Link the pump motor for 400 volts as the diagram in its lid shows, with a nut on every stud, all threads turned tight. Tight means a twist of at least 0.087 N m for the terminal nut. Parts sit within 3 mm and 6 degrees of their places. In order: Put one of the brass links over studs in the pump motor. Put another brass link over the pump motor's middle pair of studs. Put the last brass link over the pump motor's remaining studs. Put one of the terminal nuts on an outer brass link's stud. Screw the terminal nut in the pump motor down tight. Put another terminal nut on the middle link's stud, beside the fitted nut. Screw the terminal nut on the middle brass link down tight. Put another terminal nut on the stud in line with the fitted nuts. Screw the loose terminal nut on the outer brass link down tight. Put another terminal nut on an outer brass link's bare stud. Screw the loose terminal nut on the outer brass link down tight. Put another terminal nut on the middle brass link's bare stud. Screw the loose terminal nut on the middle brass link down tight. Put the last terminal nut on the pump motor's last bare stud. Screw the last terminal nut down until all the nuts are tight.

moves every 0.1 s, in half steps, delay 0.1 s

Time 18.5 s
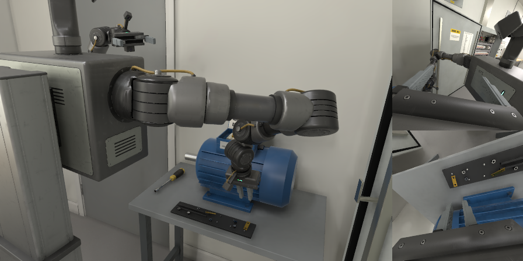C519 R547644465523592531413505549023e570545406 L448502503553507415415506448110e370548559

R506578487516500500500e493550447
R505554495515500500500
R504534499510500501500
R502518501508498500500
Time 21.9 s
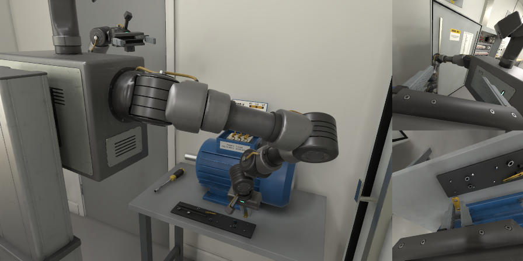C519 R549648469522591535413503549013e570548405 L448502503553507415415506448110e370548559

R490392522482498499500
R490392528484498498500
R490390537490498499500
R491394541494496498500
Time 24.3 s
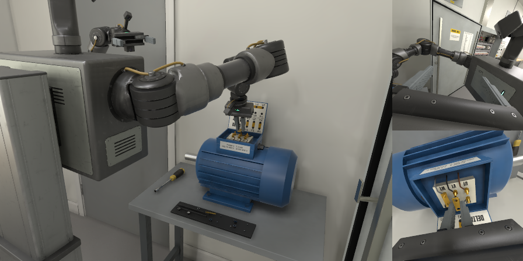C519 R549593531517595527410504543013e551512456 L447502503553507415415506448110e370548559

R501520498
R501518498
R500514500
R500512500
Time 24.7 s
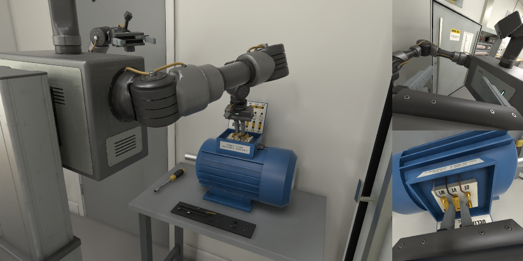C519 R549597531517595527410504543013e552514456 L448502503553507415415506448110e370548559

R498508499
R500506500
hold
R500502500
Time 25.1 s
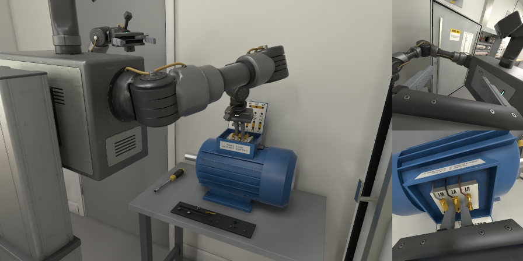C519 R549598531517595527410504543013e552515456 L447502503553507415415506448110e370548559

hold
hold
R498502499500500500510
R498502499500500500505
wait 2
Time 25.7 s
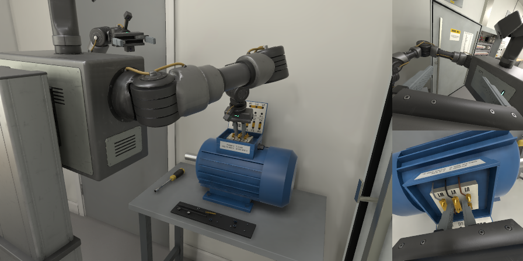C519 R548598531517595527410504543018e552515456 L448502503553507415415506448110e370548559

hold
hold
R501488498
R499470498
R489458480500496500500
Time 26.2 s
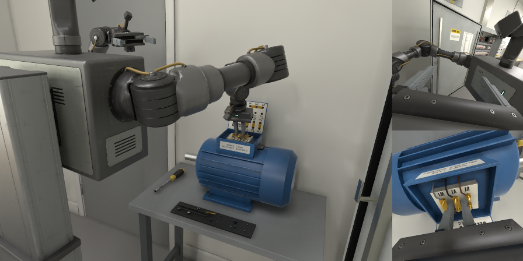C519 R548594531517595527410504543018e552514456 L448502503553507415415506448110e370548559

R472454455499490498500e516462465
R460462432499486496500e523464452
R452476415499486496500e526474449
R447496410499484496533e525488453
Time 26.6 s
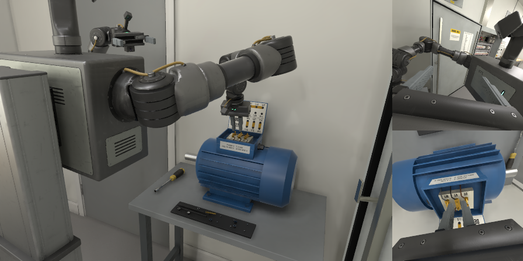C519 R540588516517594528406507534018e556507447 L447502503553507415415506448110e370548559

R447514410499484498500e521498460
R450534416499486498500
R453554426499488498500
R457574435498488499500
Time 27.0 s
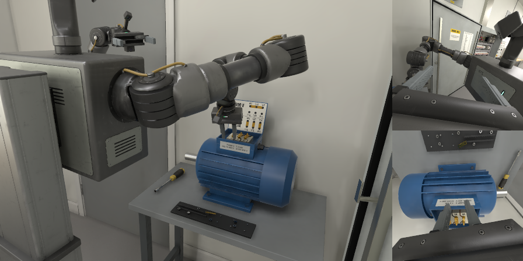C519 R530594501517594530404509525046e560509441 L448502503553507415415506448110e370548559

R464584447498490499500
R470594459498492499500
R474600466496494501500e500570515
R479602472493494502500e499574512
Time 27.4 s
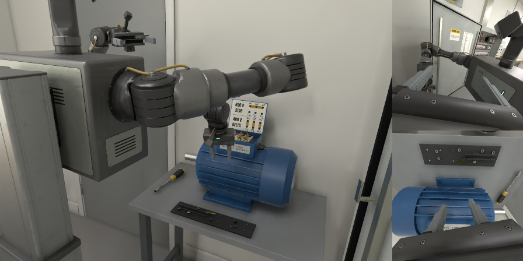C519 R523616491514595528402509519051e561523443 L448502503553507415415506448110e370548559

R479602476492494506500e499576502
R481604478489492511500e502574492
R482606481484492514500
R485602486478490519500
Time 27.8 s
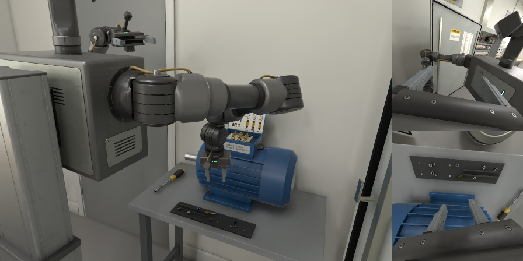C519 R520636487507598521401504514051e561539443 L448502503553507415415506448110e370548559

R487592493477490523500
R490578497479492523500
R492560498482492520500
R494542498486494515500
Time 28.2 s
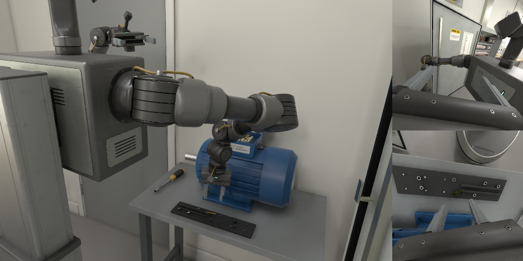C519 R518653486490599505401490507051e559550444 L448502503553507415415506448110e370548559

R498524499492498508500
R498512499495500503500
hold
R500500500500500500500
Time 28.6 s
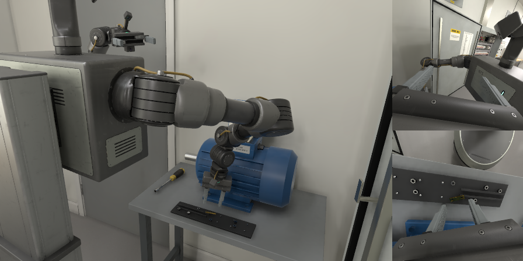C519 R517656486487599501401487507051e557552445 L448502503553507415415506448110e370548559

hold
R500500500
R500508500
R498524499499498502500e492510506
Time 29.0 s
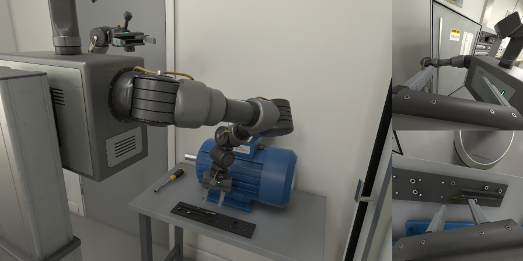C519 R517658486486599501401486507051e557553445 L448502503553507415415506448110e370548559

R496534499
R496536501
R496532501
R496526499
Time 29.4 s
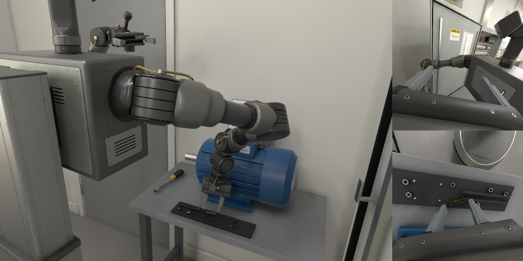C519 R516665486486599500401486506051e555557447 L448502503553507415415506448110e370548559

R498518499
hold
R500504500500498500500
hold
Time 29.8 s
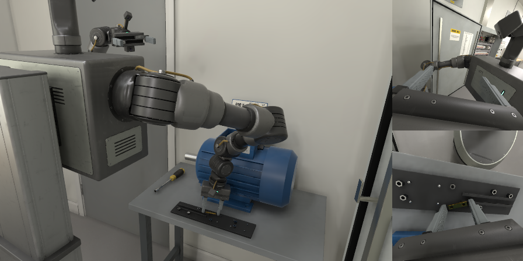C519 R516667486486599500401486505051e554559447 L448502503553507415415506448110e370548559

R500500500500500500487
hold
hold
hold
hold
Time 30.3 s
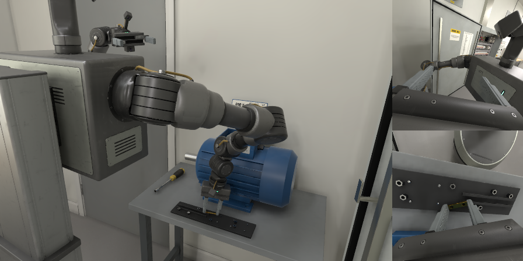C519 R516667486486599501401486506042e554559447 L448502503553507415415506448110e370548559

hold
R500500500500500500495
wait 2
R500478500502498501500
R500454500505496497500
R502430501511490490500
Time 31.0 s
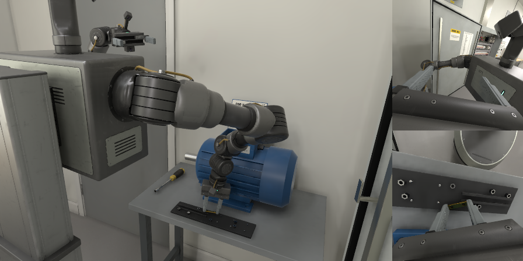C519 R516662486486599502401486504042e556556446 L448502503553507415415506448110e370548559

R504418501517484484500e523440492
R504416501520482478500
R506418502521482475500
R507418506521478475500
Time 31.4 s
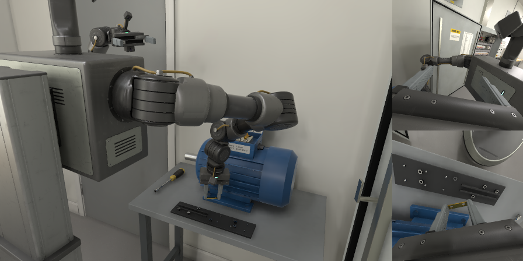C519 R517643486502599517401504489042e560544444 L448502503553507415415506448110e370548559

R510410511519476476500
R514402516514474477500e500424515
R517394521510470478500e496414514
R518390525503468482500e497412505
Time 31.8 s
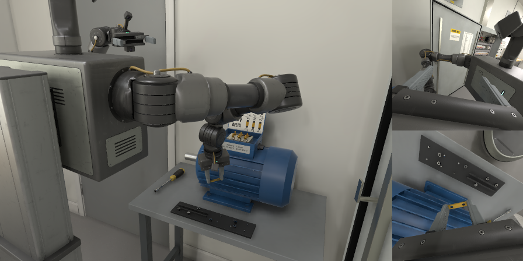C519 R520624489512595528406520473042e560529446 L448502503553507415415506448110e370548559

R518388532500468485500e497410495
R521392537497468489500e497412487
R526398542496466491500e497422481
R530408551495464497500e501438473
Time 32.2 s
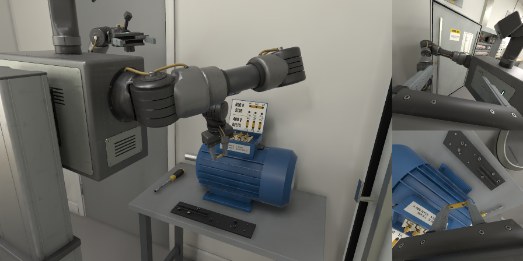C519 R525602497514595530417527451042e560511443 L448502503553507415415506448110e370548559

R532422560493462502500
R535442571494464509500
R538464576492464514500
R537484580493466519500
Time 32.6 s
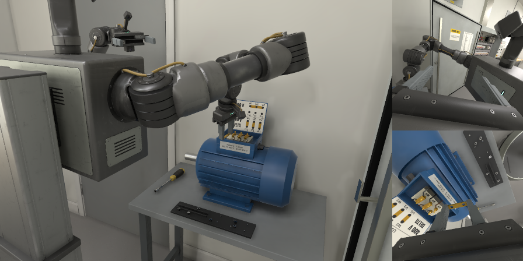C519 R533588513498597525434518427042e559506441 L448502503553507415415506448110e370548559

R537496580494468523500
R535506578496470524500
R532510573498470524500
R524514558498476522500
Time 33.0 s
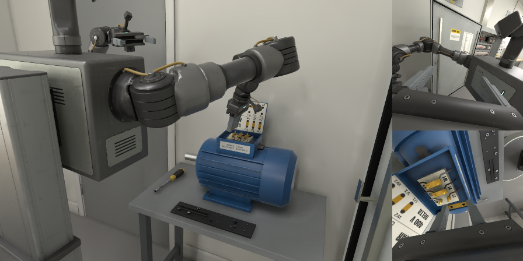C519 R539589527478596520448505415042e554510452 L448502503553507415415506447110e370548559

R518514542500482516500
R510514525501488511500
R505512512500494506500
R501508502499498504500
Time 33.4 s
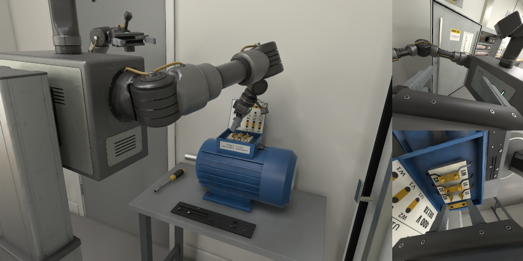C519 R542592534466593516457500410042e548514461 L448502503553507415415506448110e370548559

hold
hold
R501508498
R501516498
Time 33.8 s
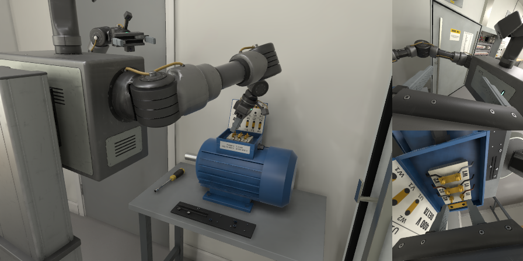C519 R542593533466593516457500410042e547514462 L448502503553507415415506448110e370548559

R500520500
R500518500
R500516500
R500512500
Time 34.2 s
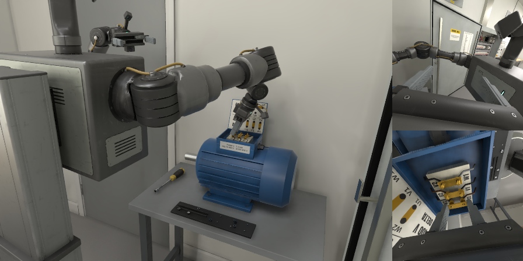C519 R542597533466593516457500410042e548517462 L448502503553507415415506448110e370548559

R500508500
R500506500
hold
hold
R500502500500500500510
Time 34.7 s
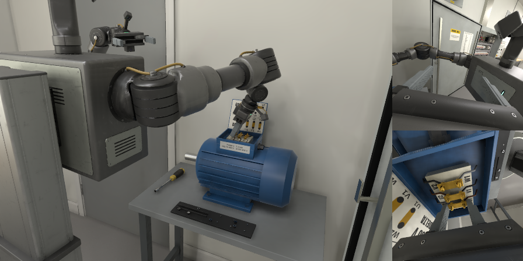C519 R542598534466593516457500410042e548518462 L447502503553507415415506448110e370548559

R500502500500500500504
hold
hold
R499488498
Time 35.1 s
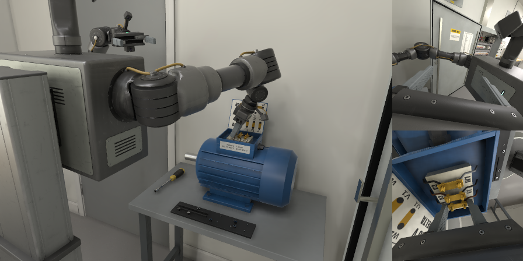C519 R542598534466593516457500410046e548518462 L448502503553507415415506448110e370548559

R497468495501500498500
R491456479503498490500e519456466
R479454453508498479500
R469464430510496470500
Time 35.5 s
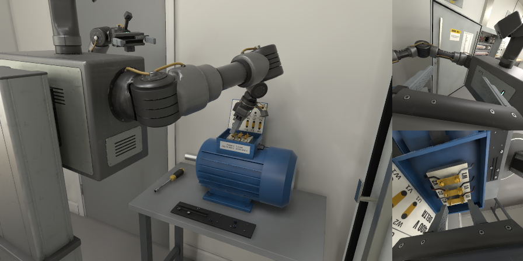C519 R540592531471594517457503410046e552511455 L448502503553507415415506448110e370548559

R466476419512496464500
R462494416510496463472
R457508414510496463500e518476455
R457526412509494467500e506486479
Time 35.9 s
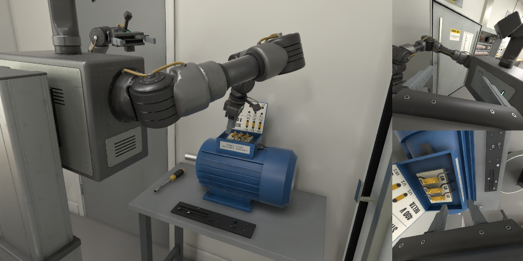C519 R533588514495597525462522410041e559505441 L448502502553507415415506448110e370548559

R457544414505492472500e501500498
R459564419502490478500
R463580428500490484500
R466590439498490491500
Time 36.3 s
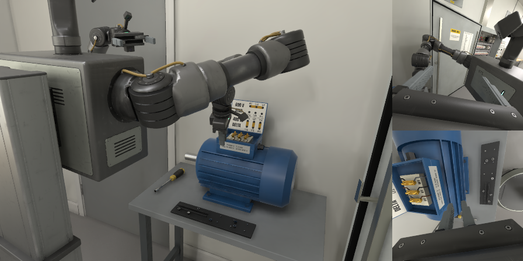C519 R524601495513595530474532409018e559508443 L447502503553507415415506448110e370548559

R469598446497492495500
R472602451495492497500
R475602454491492496500e486576538
R476604457486492492500
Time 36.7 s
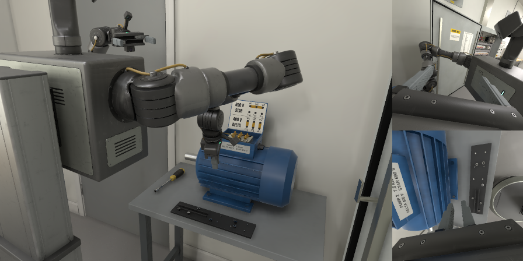C519 R518619485515595528480530407018e557525450 L448502503553507415415506448110e370548559

R479604461482492489500
R484606467476494488500
R491604471471496484500
R494592478471496484500
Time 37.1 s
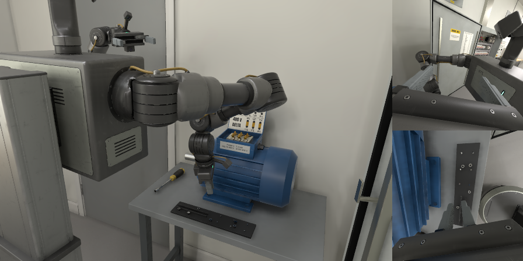C519 R514645477523597512487515402018e548542462 L448502503553507415415506448110e370548559

R496570484475498485500e442552549
R499548489480498489500e453534535
R500530494487500493500
R499516498493500496500
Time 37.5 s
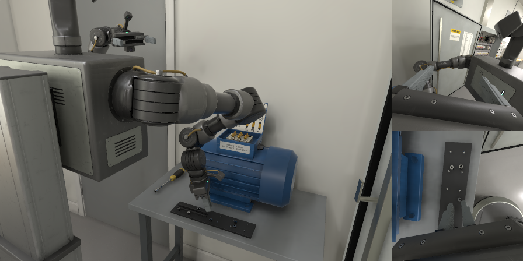C519 R514656475531595498489501401018e538551469 L447502503553507415415506448110e370548559

hold
hold
hold
R507514498
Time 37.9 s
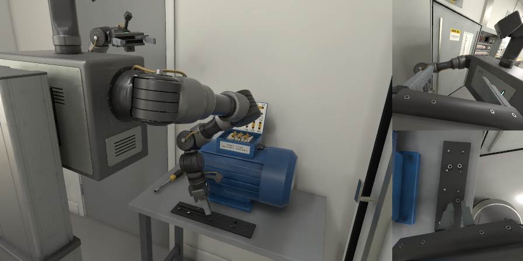C519 R514657475532595497489500401018e537552470 L448502503553507415415506448110e370548559

R513530497
R515536498500502500500
R513534499e509528482
R508528500e512530478
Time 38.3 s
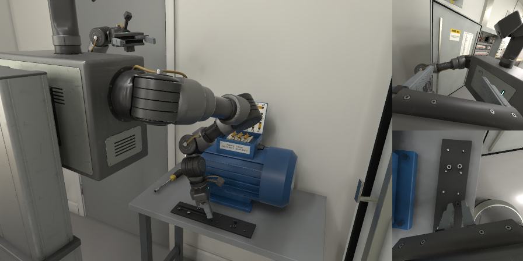C519 R516664474532595496488500401018e538557467 L448502503553507415415506448110e370548559

R506520500e509528480
R504512499e507514487
hold
R500502500
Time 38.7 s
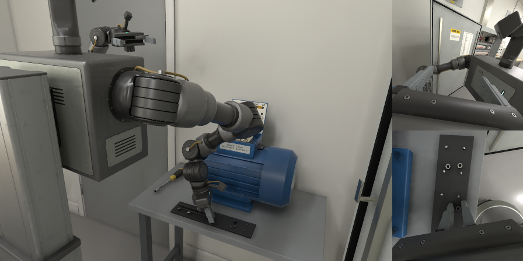C519 R517667474531595496488500401018e539560464 L448502503553507415415506448110e370548559

hold
R500500500500500500489
hold
hold
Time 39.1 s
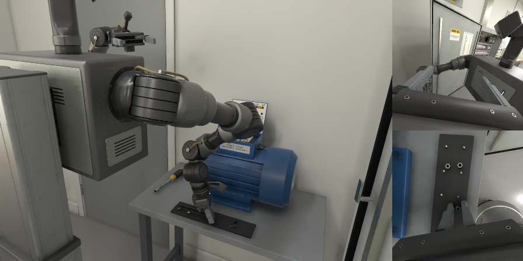C519 R517667474532595496488500401018e539561464 L448502503553507415415506448110e370548559

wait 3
R500500500500500500497
hold
hold
R500480500499498502500
R500456500501496502500
